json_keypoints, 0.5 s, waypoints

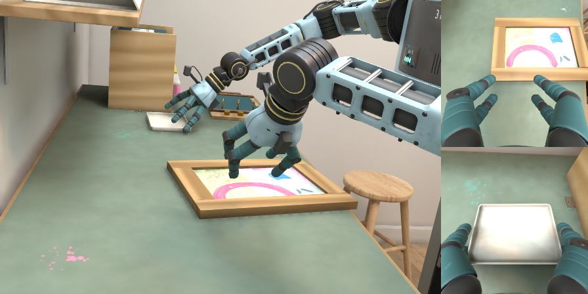R 547 -478 20, 71 7 -70, 9 -100 0, 112, tips 19 -74 126, 19 73 126, -19 85 120, -19 -84 120. L 453 127 118, 11 -57 -82, -98 -19 0, 59, tips 19 38 131, 19 -37 131, -19 -37 131, -19 38 131. Base. Camera 641 898 396, -16 -94 -31, -99 13 10
{"right": {"points": [462.4, -485.9, 104.9, 541.1, -412.2, 20.6, 553.4, -543.4, 20.4], "thumb": [18.6, -73.9, 125.9], "index": [18.6, 73.3, 125.8], "middle": [-18.6, 84.6, 119.6], "ring": [-18.6, -84.1, 119.9]}, "left": {"points": [440.0, 195.2, 216.2, 414.1, 119.8, 118.2, 492.0, 134.7, 118.2], "thumb": [18.7, 38.0, 131.2], "index": [18.6, -37.5, 131.0], "middle": [-18.6, -37.4, 131.3], "ring": [-18.6, 37.6, 131.1]}, "base": [0.0, 0.0, 0.000]}

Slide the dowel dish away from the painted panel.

{"right": {"points": [591.2, -448.0, 99.5, 681.3, -381.8, 20.6, 681.7, -513.2, 20.2], "thumb": [18.6, -74.6, 125.2], "index": [18.6, 73.0, 126.0], "middle": [-18.6, 76.7, 124.7], "ring": [-18.6, -76.5, 124.8]}, "left": {"points": [440.5, 195.2, 216.0, 414.5, 119.8, 117.9, 492.4, 134.6, 117.9], "thumb": [18.7, 37.7, 131.2], "index": [18.6, -37.8, 131.0], "middle": [-18.6, -37.6, 131.3], "ring": [-18.6, 37.4, 131.1]}, "base": [0.0, -0.1, 0.000]}
